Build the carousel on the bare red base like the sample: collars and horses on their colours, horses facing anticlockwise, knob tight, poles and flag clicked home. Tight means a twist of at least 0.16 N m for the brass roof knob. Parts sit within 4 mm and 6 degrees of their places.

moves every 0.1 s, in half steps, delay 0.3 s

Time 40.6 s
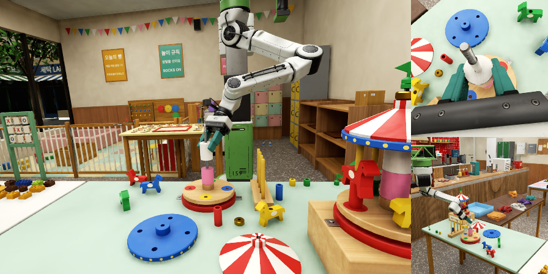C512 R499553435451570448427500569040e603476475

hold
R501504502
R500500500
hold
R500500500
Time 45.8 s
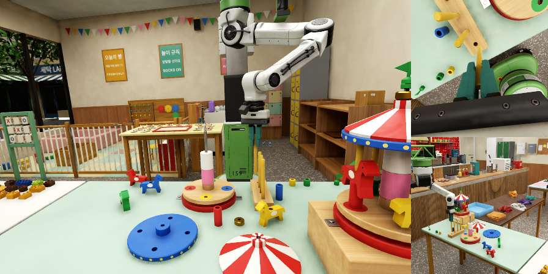C512 R542550454500600500411500546011e611452472

R363482491500484500500
R368488459500486500500
R376492435500486500500
R392500415500486500500
R410510410498488501500
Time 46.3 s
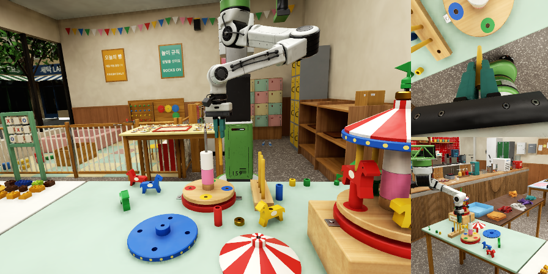C512 R507544459500600500406500534011e583463454

R441532431
R472550461498496501500
R494556483498498501500
R499550496
R502530499
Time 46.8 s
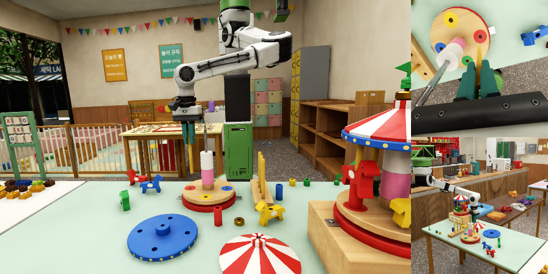C512 R483548441501600500403500524011e562469448

hold
hold
hold
hold
R500502500
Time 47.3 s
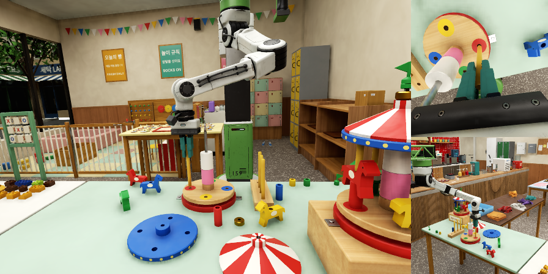C512 R483556440500600500403500524011e561472449

R500506500
R500510500
R502510499
R500512500
R500510500e496498498
hold
